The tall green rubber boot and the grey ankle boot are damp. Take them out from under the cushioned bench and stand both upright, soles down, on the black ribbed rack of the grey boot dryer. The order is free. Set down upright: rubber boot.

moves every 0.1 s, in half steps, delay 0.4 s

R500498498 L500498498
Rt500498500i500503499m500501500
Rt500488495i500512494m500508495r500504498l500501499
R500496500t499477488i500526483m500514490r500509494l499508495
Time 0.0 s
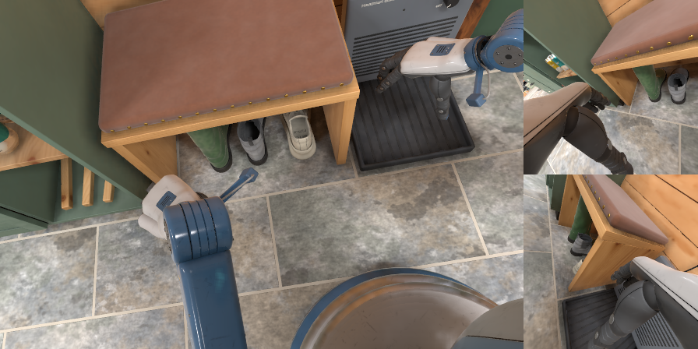C566 R566693377500600500421500561136t521485675i530648677m506649678r482650673l460647646e673610290 L441672303500600500580500440136t521515675i530352677m506351678r482350673l460353646e474658181

Rt502470480i500530476m500526482r500526481l498519485
Rt499476481i500523478m500523481r500530478l496529474 L500498500
Rt499486486i500509489m500513486r500523479
Rt499491490i500504494m500509490l498512487
Rm500507493l499505494
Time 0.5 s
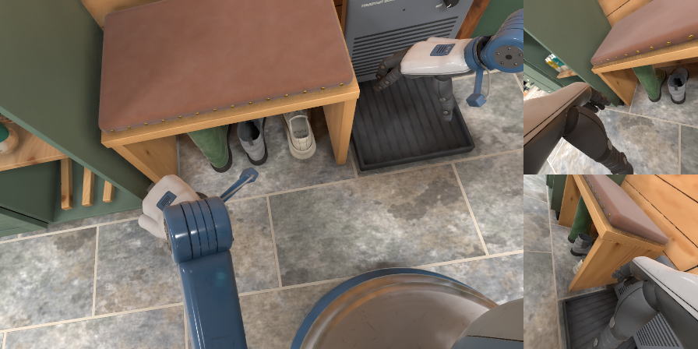C566 R566693377500600500421500561136t521472670i530662671m506657673r482654670l460647646e673610290 L441672302500600500580500440136t521515675i530352677m506351678r482350673l460353646e474658181

R500498498i500499500m500502499r500499500l500502497
R498500482500504504500t500504502i500494506m500495506r500495505l502494507 L487498491e471494489
R494506457499508512500t500508505i500491510m500491510r500492509l503490510 L464496478e429484470
R489512430498512520500t500509509i500490511m500489511r500490510l502490510 L436496463e395472451
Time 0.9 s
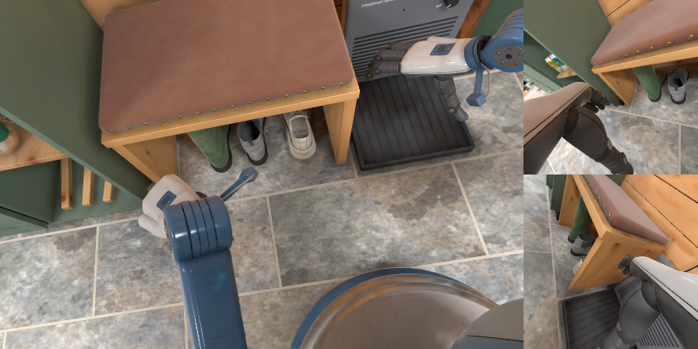C566 R566693377499600500420500561136t521448650i530683650m505680652r482685645l457674623e673610291 L441672303500600500580500440136t521515675i530352677m506351678r482350673l460353646e474658182

R483516412497516524500t500510510i500489510m500489510r500490510 L418494453
R476518401497518528500t500511509i500489509m500489509r500490509l499496503 L407494446502500498500e453486447
R469520396497518532500t500511507i500493505m500494504r500490509 L405494446
R460520399497518532500t500508505i500494504m500495504r500495504 L411496448
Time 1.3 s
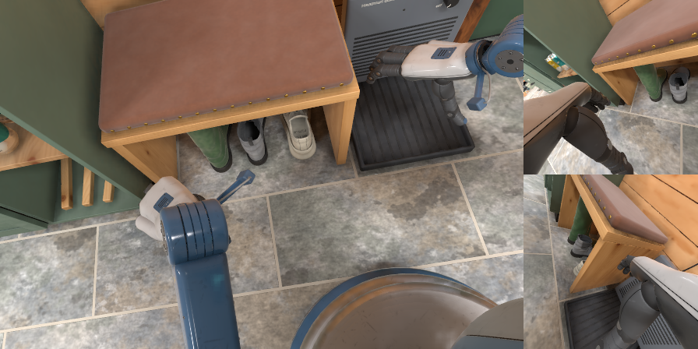C566 R565694373496600499422497563136t521452652i530678654m505679656r482680649l460667630e674612286 L438672301499600500580500439136t521515675i530352677m506351678r482350673l460353646e468657179

R448524406495518532500t500505503i500496503m500496503r500495504 L422496456
R434526417493516531500t500503502r500497502 L438496463
R425526426493514531500t500500501i500498501 L451496471
R416524439493514531500t500506501i500492503m500496501 L468496480
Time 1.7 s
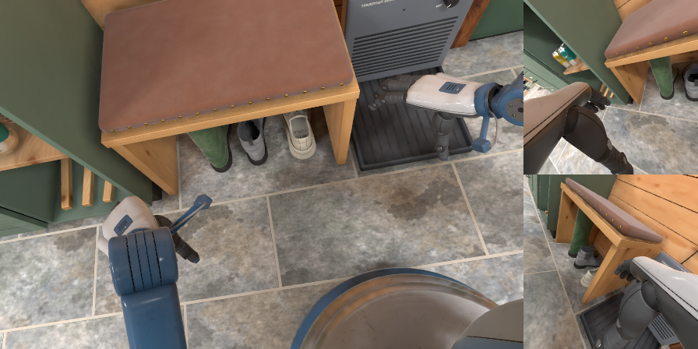C566 R560697355478597499432485571136t521466664i530665666m506665667r482667662l460659637e672617260 L421672291500600500579500439136t521515675i530352677m506351678r482350673l460353646e455654168

R409524450493514531500t500500499i500500501m500500501 L485498490
R401522465492512533500t500503500i500499500m500499500
R400524479493512531500t500497500i500503499m500502500
R398522495491512531500i500502499
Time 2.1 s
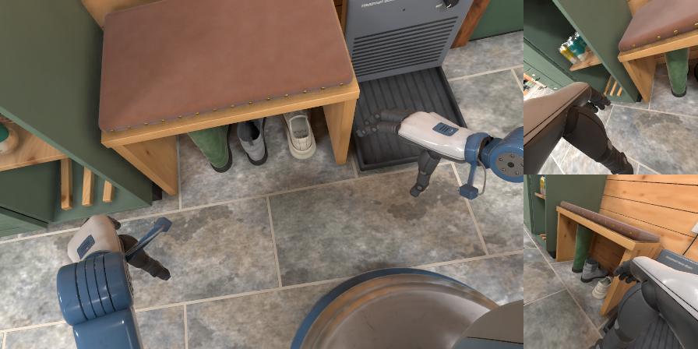C566 R546702337457590499445474579136t521471668i530661669m506662670r482662665l460658637e664623241 L407671284501600501579500439136t521515675i530352677m506351678r482350673l460353646e450651161

R397520507491510529500m500501500
R399518523491510527500
R400518536491510527500
R403516546491510525500
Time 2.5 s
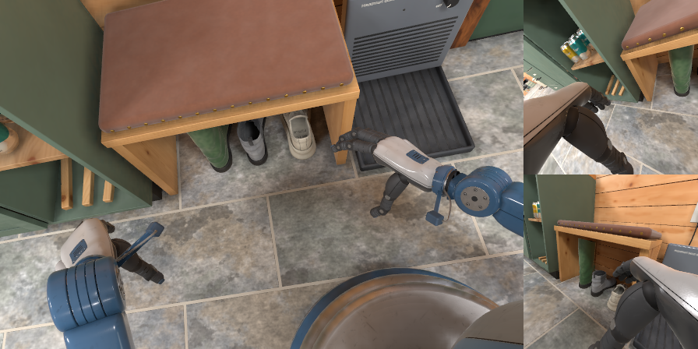C566 R526706330438579500459468585136t521474668i530658670m506660671r482662665l460658637e654632237 L405671283500600501580500439136t521515675i530352677m506351678r482350673l460353646e449651160

R410516555491510523500
R413514561490510523500e440540594
R414512567490508521500
R416510572490508521500
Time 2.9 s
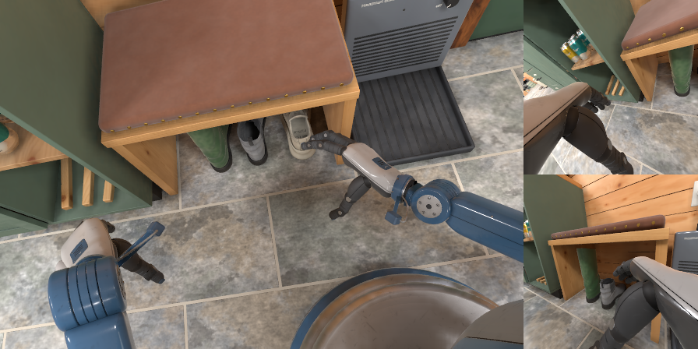C566 R504710334424565500472467590136t521472668i530661670m506661671r482662665l460658637e643643247 L406671283500600501580500439136t521515675i530352677m506351678r482350673l460353646e449651160

R418510574490508519500
R420510576490510519500
R420510576490510517500
R422510576490508517500
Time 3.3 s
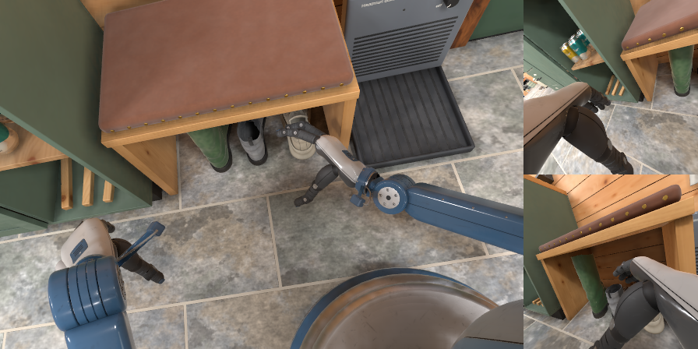C566 R485712345414551501483470594136t521472668i530661670m506661671r482662665l460658637e632650268 L406671283500600501580500439136t521515675i530352677m506351678r482350673l460353646e449651160

R423508578490508517500
R427506577490508517500
R432506569489508513500
R441504560491508511500
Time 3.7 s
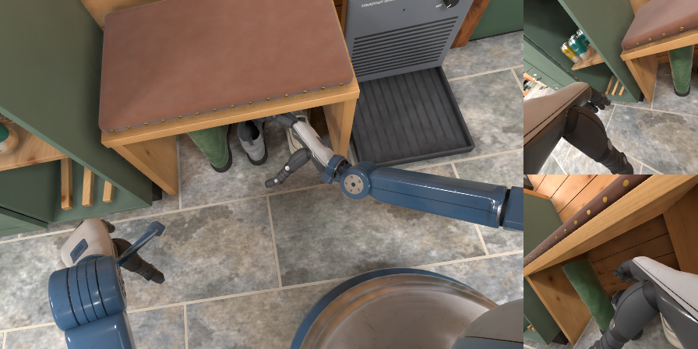C566 R468714360407537503493475597136t521472668i530661670m506661671r482662665l460658637e617655287 L406671283500600501580500439136t521515675i530352677m506351678r482350673l460353646e449651160

R449504549493508509500
R466502535495506506500
hold
R498498504
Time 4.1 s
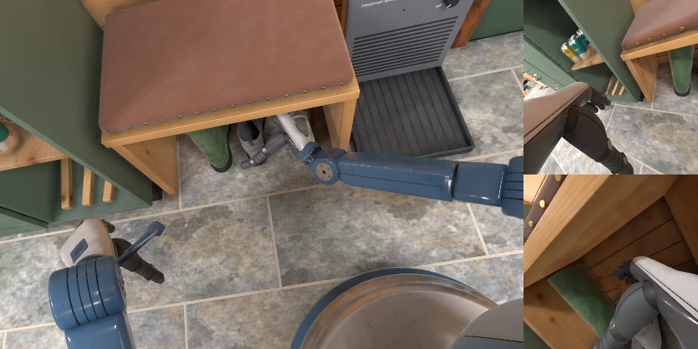C566 R453715376403525505501482598136t521472668i530661670m506661671r482662665l460659637e598655302 L406671283500600501580500439136t521515675i530352677m506351678r482350673l460353646e449651160

hold
hold
hold
hold
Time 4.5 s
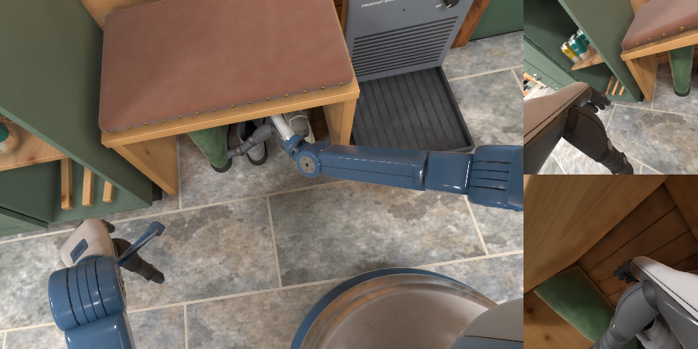C566 R445716383402520507505486599136t521472668i530661670m506661671r482662665l460659637e588655307 L406671283500600501580500439136t521515675i530352677m506351678r482350673l460353646e449651160

R502496498
L500496498
hold
hold
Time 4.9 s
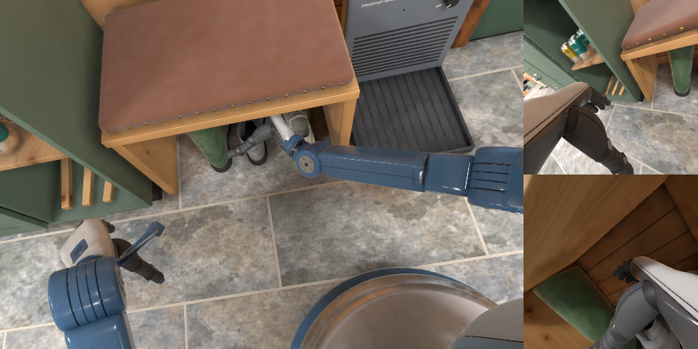C566 R445716383402521508505486599136t521472668i530661670m506661671r482662665l460659637e587655306 L406671283500600501580500439136t521515675i530352677m506351678r482350673l460353646e449651160

hold
R476496497500498500500
R450496497500496500500
R426496498500494500500
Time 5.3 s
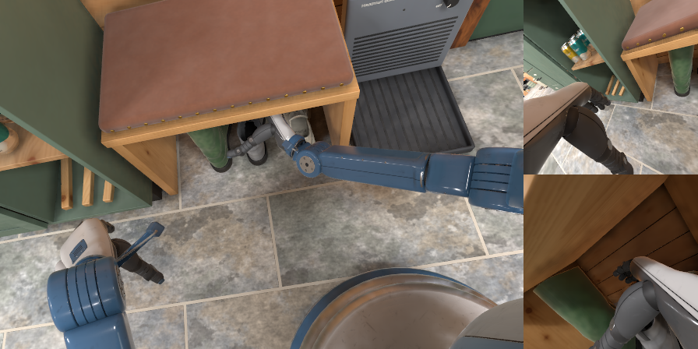C566 R445716383402521508505486599136t521472668i530661670m506661671r482662665l460659637e588655306 L405671282500600501580500439136t521515675i530352677m506351678r482350673l460353646e449651160

R421498502
R423498502
R434498501
R445496502
R458496502
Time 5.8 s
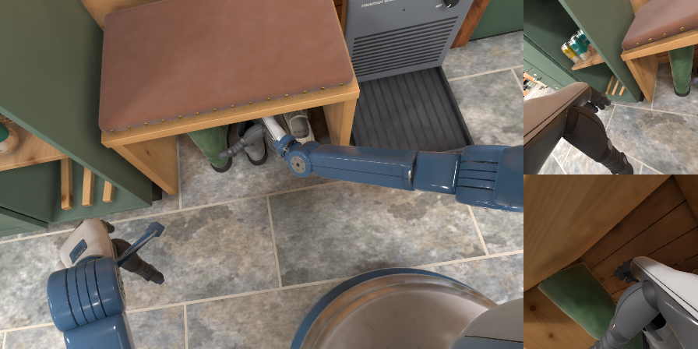C566 R437716383402520505503486599136t521472668i530661670m506661671r482662665l460659637e580655308 L405671282500600501580500439136t521515675i530352677m506351678r482350673l460353646e449651160

R476496501
R492498501
L502498500
hold
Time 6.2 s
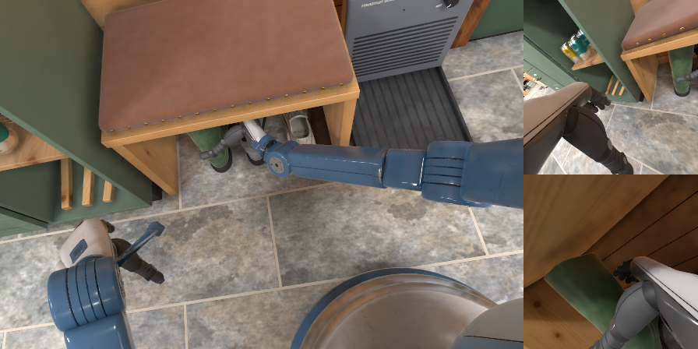C566 R423716383402520504502486599136t521472668i530661670m506661671r482662665l460659637e566654310 L406671283500600501580500439136t521515675i530352677m506351678r482350673l460353646e449651160

R500496498
Rt500506503i500496503m500496503r500496502l500499501
Rt500507504i500495504m500495504r500495503l500497503
Rt500506503i500494503m500494503r500495503
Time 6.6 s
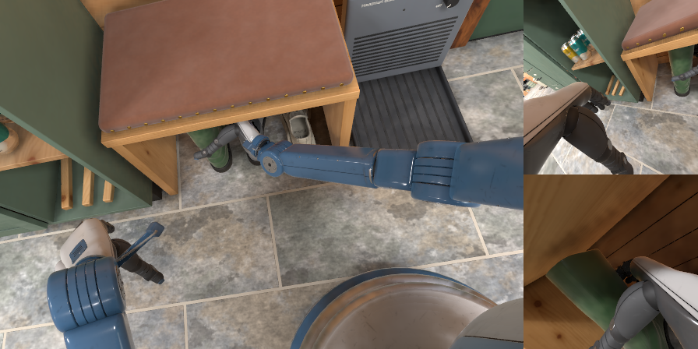C566 R420716383402521505502486599136t521472668i530661670m506661671r482662665l460659637e563653310 L405671282500600501580500439136t521515675i530352677m506351678r482350673l460353646e449651160

Rt500505502i500492504m500494503r500496503l501495503 L500498498
Rt500504502i500493504m500494503r500496503l501495503
Ri500499500m500495503r500495503l500495503
Ri500500499m500495501r500494503l500495504
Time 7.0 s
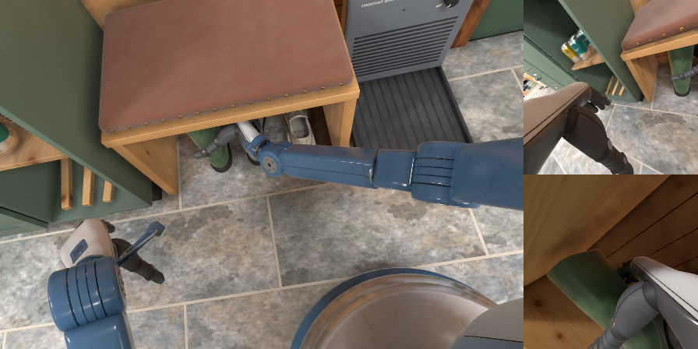C566 R420715383402521505502486599136t521476671i530658672m506658674r482659667l460658639e563653309 L406671283500600501580500439136t521515675i530352677m506351678r482350673l460353646e449651160

Rt500503502i500501499m500495501r500494502l500495503 L500498500
Rm500495500r500495501l500496502
Rt500505502m500495500r500496500l500498501
Rt500505502i499502498m500495500r500496500
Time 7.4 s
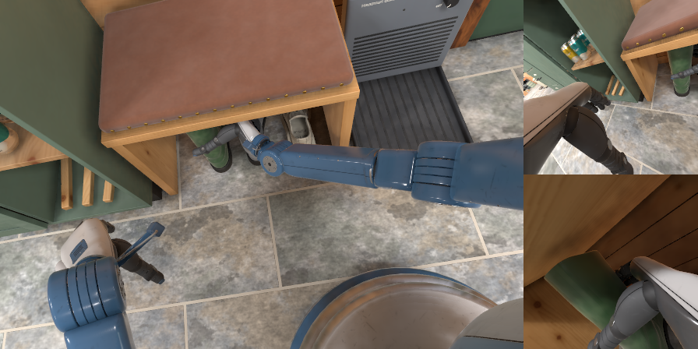C566 R420715384402521505502486599136t521481674i530653675m506651677r482653671l460651643e563653310 L406671282500600501580500439136t521515675i530352677m506351678r482350673l460353646e449651160

Rt501500500m500495500r500496500
Rm500495500r500496500
Rm500495500r500496500
Rt500511503i500493502m500499500l500498501
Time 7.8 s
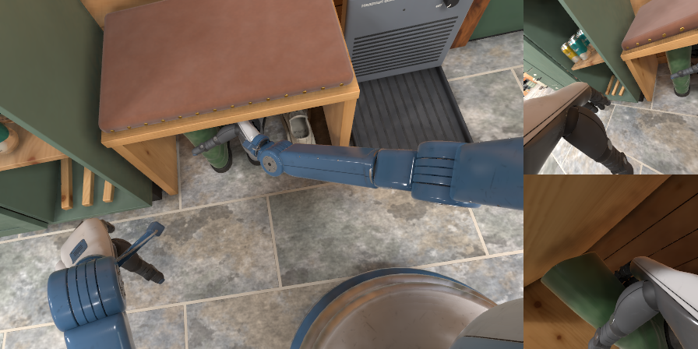C566 R420715384402521505502486599136t521484675i531652676m506644678r482646673l460646646e563653310 L406671283500600501580500439136t521515675i530352677m506351678r482350673l460353646e449651160

Rt500525505i499487504m500495500l500496503
Rt500537505i499482505m500492500l500495503
Rt500538504i499480505m500490500
Rt500535504i499480505m500489500
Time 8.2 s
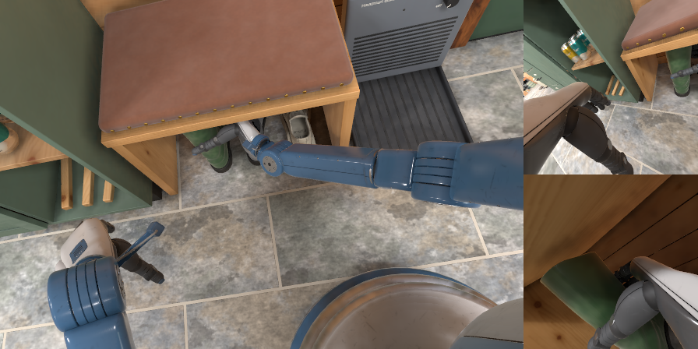C566 R420715384402521505502486599136t522485675i530651676m506639678r483640673l460645646e563653310 L406671283500600501580500439136t521515675i530352677m506351678r482350673l460353646e449651160

Ri499479505m500488500r500495501
R501492494
R501478488
R503474470e528512481
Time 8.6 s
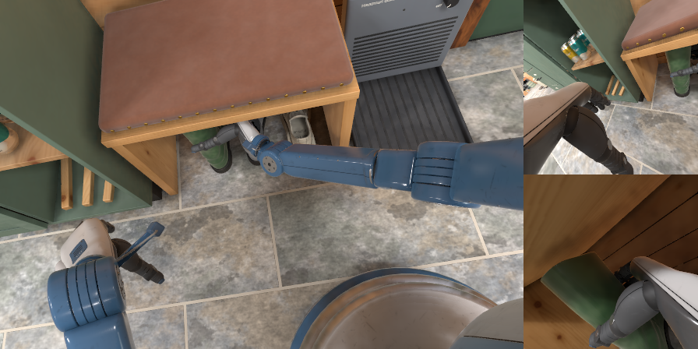C566 R420715383402521505502486599130t522493677i530649677m506639678r483640673l460640649e563653310 L406671283500600501580500439136t521515675i530352677m506351678r482350673l460353646e449651160

R506476444i500482505m501491500r500498500e534516465
R512486421502498500500e538522450
R517492401502496502500t504535504i501487503m501490500e541522436
R521488394502494502500
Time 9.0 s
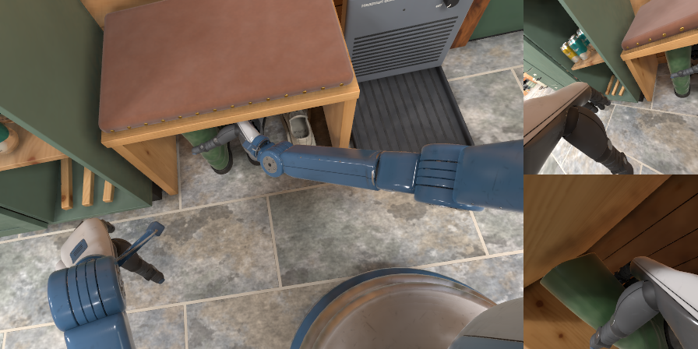C566 R420714382402521505502487599130t520491677i529646678m505637678r482637674l460640650e564654308 L405671283500600501580500439136t521515675i530352677m506351678r482350673l460353646e449651160

R526488392502492502500 L500498498
R531486395504490502500
R537486397504488502500m501489500r500496500
R543484402502484502500
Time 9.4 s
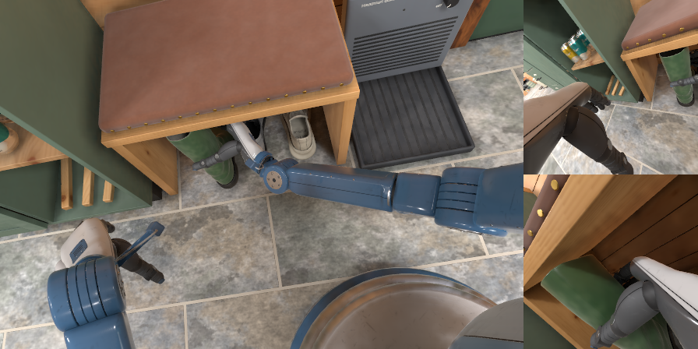C566 R423712366402522503500487599128t520492677i528645678m505638678r482638673l460640650e573658298 L406671283500600501580500439136t521515675i530352677m506351678r482350673l460353646e449651160

R550484409502482502500
R552484423502482502500t502534504r500499500
R553486435502482502500
R541488456502484502500
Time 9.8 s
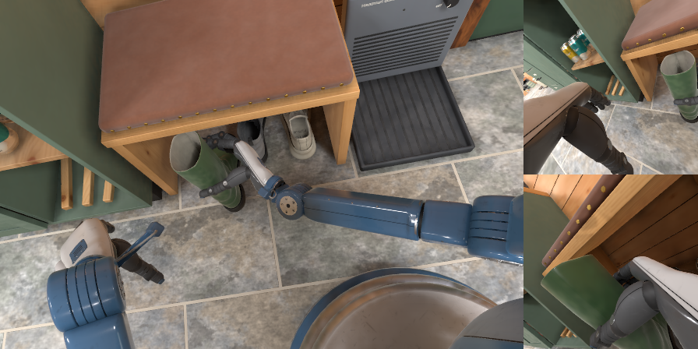C566 R430711344402522497494487599128t521492677i528645678m505638678r482637673l460640650e585661285 L406671283500600501580500439136t521515675i530352677m506351678r482350673l460353646e449651160

R522492478
hold
R498494500504498502500
hold
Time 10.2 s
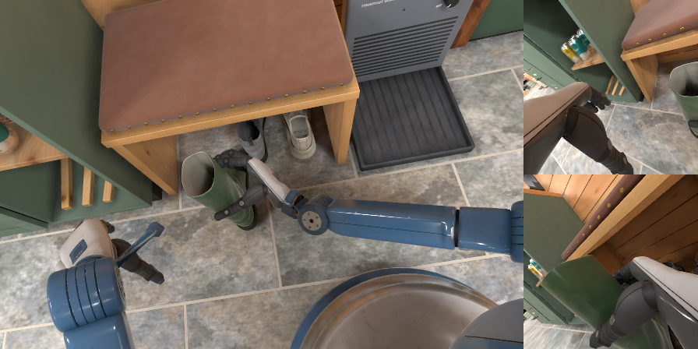C566 R440709329403522486483488598128t521492677i528645678m505638679r482638673l460640650e601660283 L405671282500600501580500439136t521515675i530352677m506351678r482350673l460353646e449651160

Rt501533504i502487504
R506496499
R532496487502496502500
R559496472499490506500m501486500r500494501
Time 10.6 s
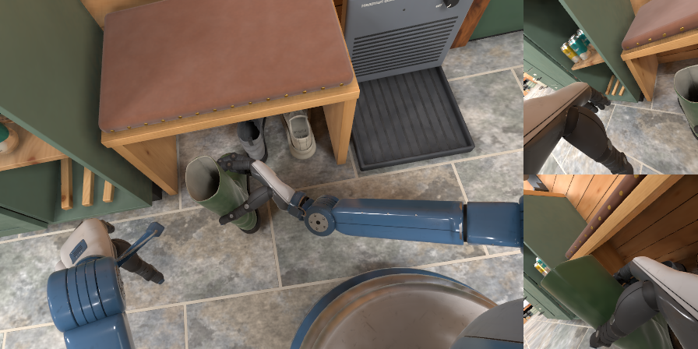C566 R442709327404521484481487597128t521492677i528645678m505638679r482638673l460640650e604659286 L405671282500600501580500439136t521515675i530352677m506351678r482350673l460353646e449651160

R586496463499486508500
R599494458499486510500e579456567
R607494461499486510500
R610494465501488510500
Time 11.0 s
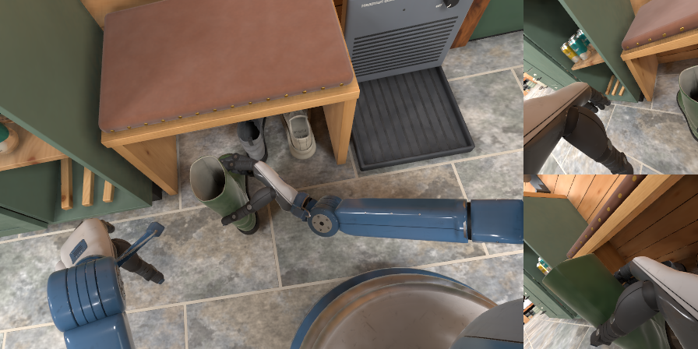C566 R445709326404520482479487597127t521495678i528646678m505640678r482640673l460640650e606658287 L405671283500600501580500439136t521515675i530352677m506351678r482350673l460353646e449651160

R613492474501488510500t500530503
R615492476501490510500
R615490482
R614490484501496506500
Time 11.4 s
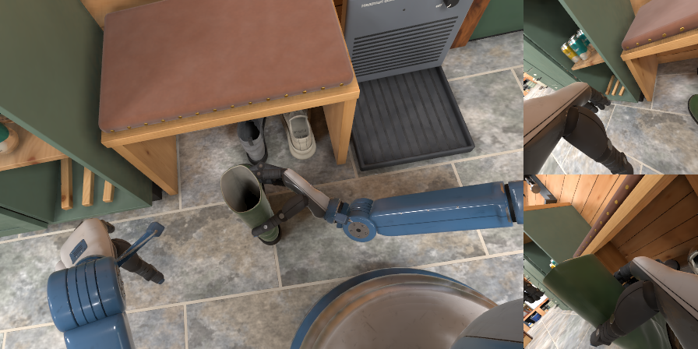C566 R465708318405515474472488595127t521495678i528646678m505640678r481639673l460640650e622650297 L406671282500600501580500439136t521515675i530352677m506351678r482350673l460353646e449651160

R614488486
R614488486502500504500
R614486486502502504500
R616486486502504504500
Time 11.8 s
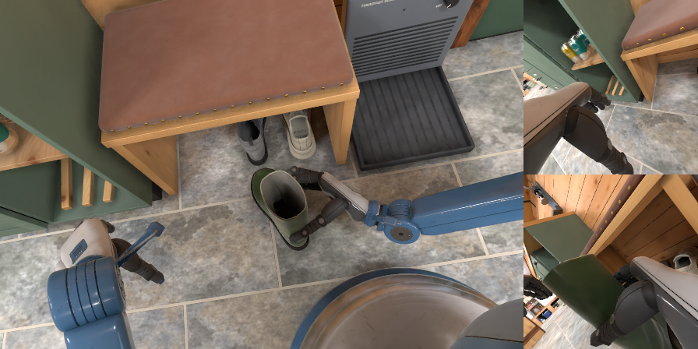C566 R488707313405511470468487594127t521495678i529645678m505640678r481639673l460640650e637640304 L406671283500600501580500439136t521515675i530352677m506351678r482350673l460353646e449651160

R616484486502508504500e553452498
R616486484502512502500
R616484484502516502500
R616484488502520504500
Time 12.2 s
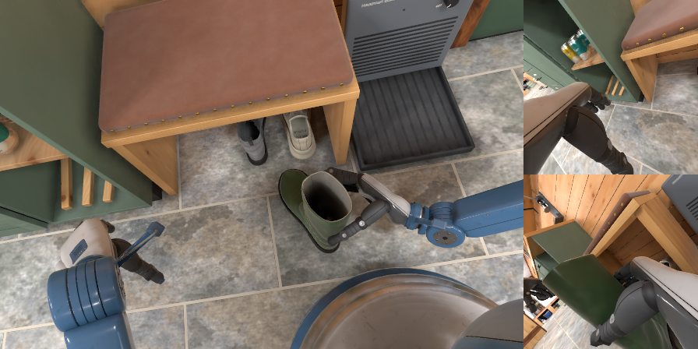C566 R511706311405510471469487594127t521495678i529645678m504640678r481639673l460640650e650629306 L406671283500600501580500439136t521515675i530352677m506351678r482350673l460353646e449651160

R613482498502526504500t499529503r501493501
R609482512502532504500
R593480532504536502500
R575482552504538502500
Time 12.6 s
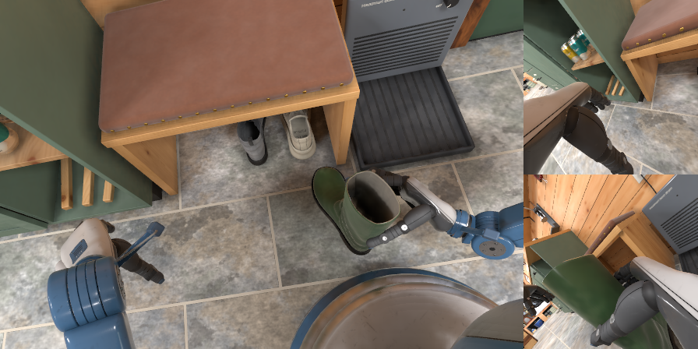C566 R534703308403511479478487597127t521495678i529645678m504640678r481639673l460640650e662619303 L406671283500600501580500439136t521515675i530352677m506351678r482350673l460353646e449651160

R555482572504540502500e512500461
R540486581504542502500e504508464
R527488589504542502500e498518464
R518490592504542502500
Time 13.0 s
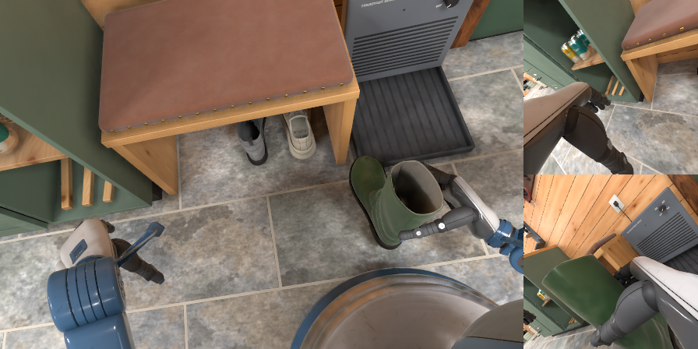C566 R554701314401511501499487599127t520495678i529645678m504640678r481639673l460640650e671611295 L406671282500600501580500439136t521515675i530352677m506351678r482350673l460353646e449651160

R514492596504542502500
R508492595504542500500
R506496597502542498500
R502496597502544498500e463552466
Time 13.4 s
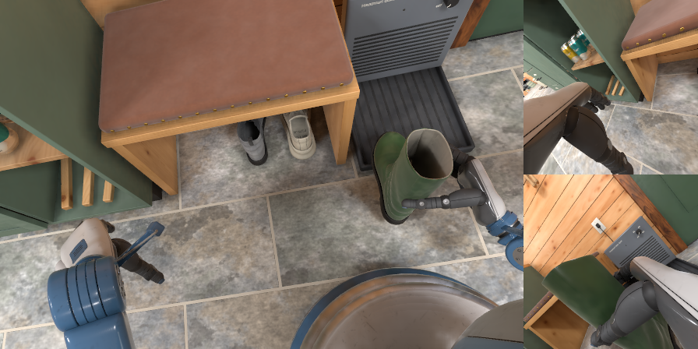C566 R562699332404510528526487596127t520495678i529645678m504640678r481639673l460640650e674611288 L406671283500600501580500439136t521515675i530352677m506351678r482350673l460353646e449651160

R500496599502544498500t501528503i502488503
R498496598502542498500
R498496598502542498500
R498498598502542498500
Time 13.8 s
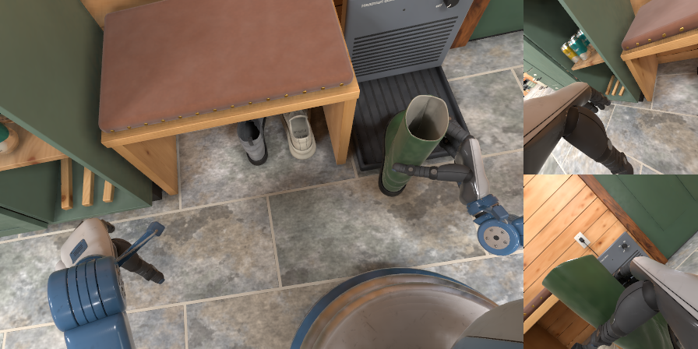C566 R564699352415509553551487585127t520495678i529645678m504640678r481639673l460640650e670618281 L406671283500600501580500439136t521515675i530352677m506351678r482350673l460353646e449651160

R495498600502544498500e418574493
R495500600502544498500e409572506
R493500600502542496500
R493500600502540496500
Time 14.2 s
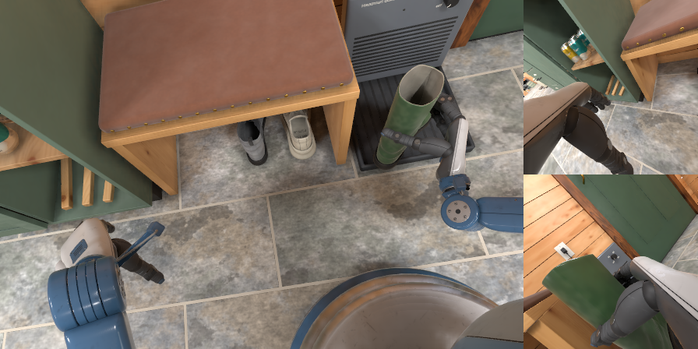C566 R564699373433509574573488567126t520495678i529645678m505640678r481639673l460640650e661629276 L406671283500600501580500439136t521515675i530352677m506351678r482350673l460353646e449651160

R492500594500538498500
R495500584500536498500
R497498568500530498500
R498496554500524496500
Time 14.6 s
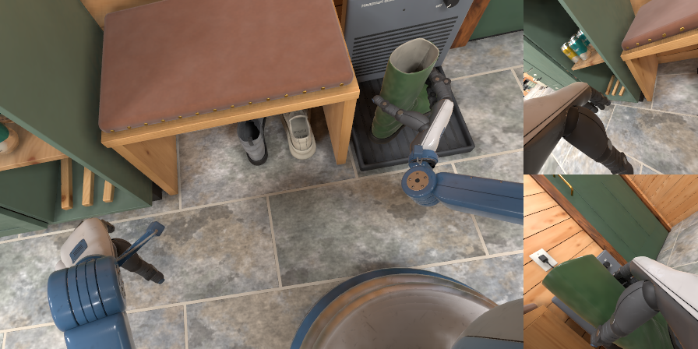C566 R564700394456509590589487544126t520495678i529645678m504640678r481639673l460640650e644643276 L406671283500600501580500439136t521515675i530352677m506351678r482350673l460353646e449651160

R497494532500514498500
hold
Rt501528503i501489503m502485500r500492501
R502494498
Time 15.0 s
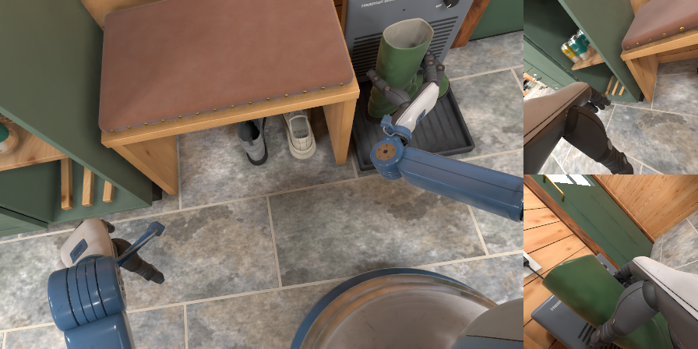C566 R564701410477509597596487524126t520495678i529645678m504640678r482639673l460640650e625653281 L406671283500600501580500439136t521515675i530352677m506351678r482350673l460353646e449651160

R502494498500500496500
Re501498508
R500494500
hold
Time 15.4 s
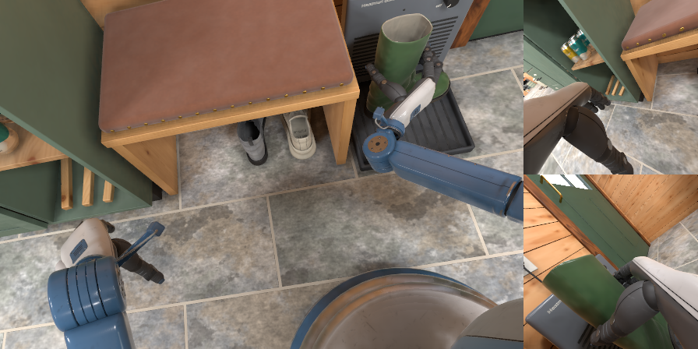C566 R564701413481509598597488520127t520495678i529645678m505640678r481639673l460640650e620654283 L406671283500600501580500439136t521515675i530352677m506351678r482350673l460353646e449651160

R500494500502500496500
hold
hold
R495508512500502498500
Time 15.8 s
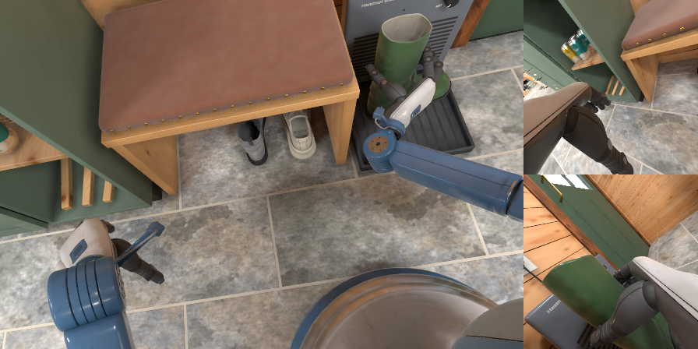C566 R564701413481509598597487520127t521494678i529645678m505640678r481639673l460640650e620654284 L406671283500600501580500439136t521515675i530352677m506351678r482350673l460353646e449651160

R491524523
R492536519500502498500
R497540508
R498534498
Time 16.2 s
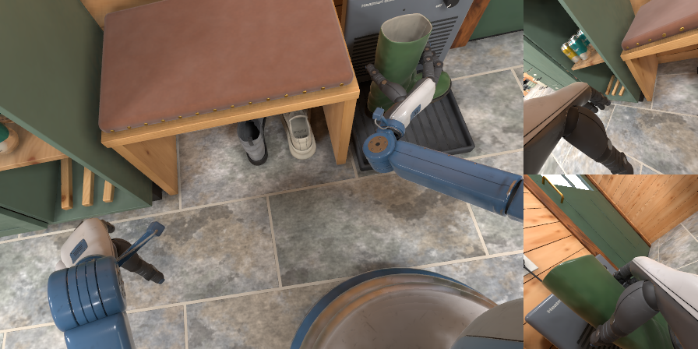C566 R564701413481509598597486520127t521494678i529645678m505640678r481639673l460640650e620654284 L406671283500600501580500439136t521515675i530352677m506351678r482350673l460353646e449651160

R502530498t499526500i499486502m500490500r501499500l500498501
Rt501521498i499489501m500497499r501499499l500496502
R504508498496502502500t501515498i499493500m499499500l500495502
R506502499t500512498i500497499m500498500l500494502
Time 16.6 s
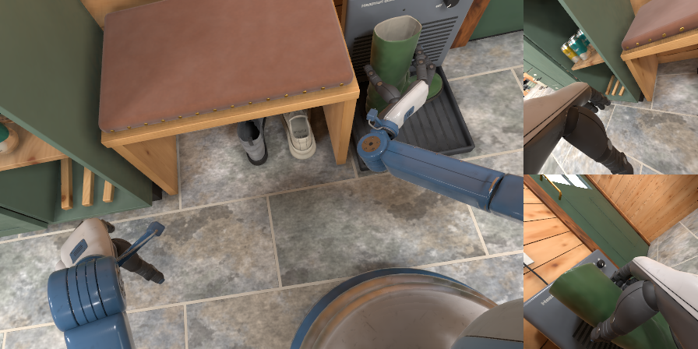C566 R562709416482508598597486519109t522505679i530637680m506632678r481632674l460640650e613656287 L406671282500600501580500439136t521515675i530352677m506351678r482350673l460353646e449651160

Rt498505498i500498498r500498500l500495502
Rt498501498i500500498m500497499l500495502
Rt499502500i500501500m500499500r500499500l500499501
R502498500500500500500t501503501i500501501m500501500r500501500l500503499
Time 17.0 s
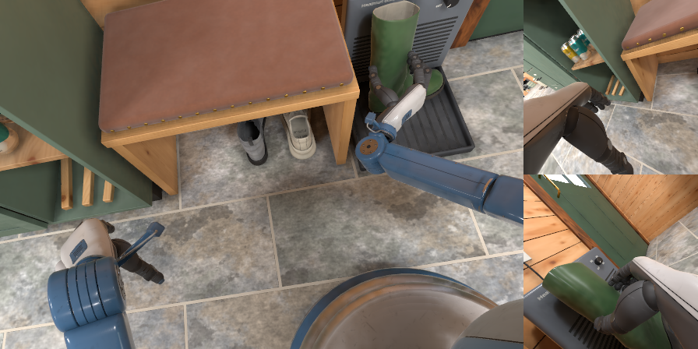C566 R562712416482509598597487519085t524520679i529627681m506625678r482630673l460635652e610656288 L406671282500600501580500439136t521515675i530352677m506351678r482350673l460353646e450651160

R500496498i500501502m500503501r500502500
R500494498502500500500t501505501r500503500l500503499e503498506
Rt501503500i500501500m500502500l500502499
Rt501503500i500501500m500502499r500502500l500502499
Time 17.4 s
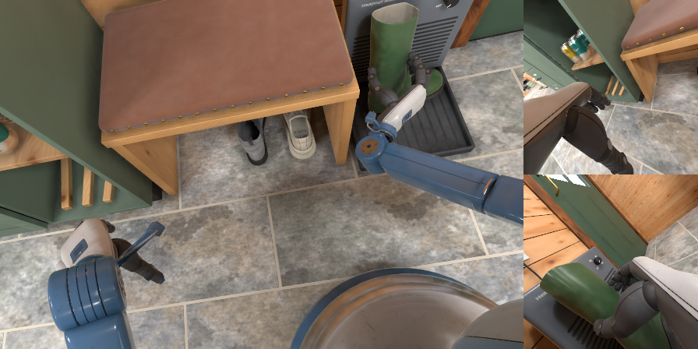C566 R562712416483510598597487518090t523514678i529627680m506623678r482629673l460631654e611657287 L406671283500600501580500439136t521515675i530352677m506351678r482350673l460353646e450651160

Rt501499501i500502501m500505500r500505500l500505498
Rt500486500i500517497m500512500r500509500l500508496
Rt500479498i500524493m500516500r500511500l500510495
Rt500477495i500516494m500515500r500511500l500509495
